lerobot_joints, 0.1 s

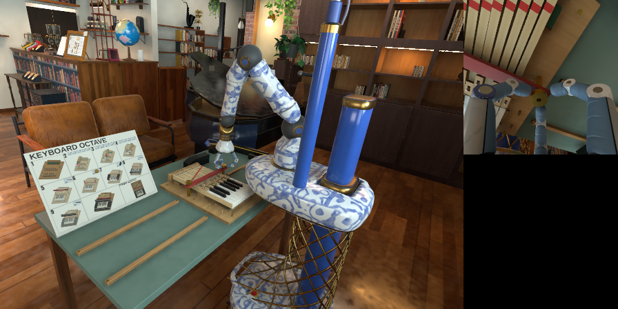R joints -43 35 -35 134 52 24 54, 379 59 78, 1 -1 -100, -2 -100 1, 35, tips 0 -25 132, 22 12 132, -22 13 132. Torso joints 574. Base. Camera -363 1015 650, 54 -75 -38, -79 -61 8
{"j1.pos": -42.6, "j2.pos": 35.0, "j3.pos": -35.4, "j4.pos": 134.4, "j5.pos": 51.8, "j6.pos": 24.4, "j7.pos": 54.4, "grip.pos": 25, "thumb_x.pos": 0.0, "thumb_y.pos": -25.2, "thumb_z.pos": 132.3, "index_x.pos": 22.5, "index_y.pos": 12.3, "index_z.pos": 132.3, "middle_x.pos": -22.0, "middle_y.pos": 13.3, "middle_z.pos": 132.3, "t1.pos": 574.3, "forward.pos": 0.0, "left.pos": 0.0, "turn_left.pos": 0.0}

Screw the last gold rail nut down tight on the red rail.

{"j1.pos": -36.8, "j2.pos": 33.0, "j3.pos": -28.7, "j4.pos": 134.4, "j5.pos": 44.8, "j6.pos": 21.4, "j7.pos": 31.6, "grip.pos": 25, "thumb_x.pos": 0.0, "thumb_y.pos": -25.5, "thumb_z.pos": 132.0, "index_x.pos": 23.3, "index_y.pos": 13.2, "index_z.pos": 132.6, "middle_x.pos": -22.0, "middle_y.pos": 12.4, "middle_z.pos": 132.3, "t1.pos": 574.2, "forward.pos": 0.0, "left.pos": 0.0, "turn_left.pos": 0.0}
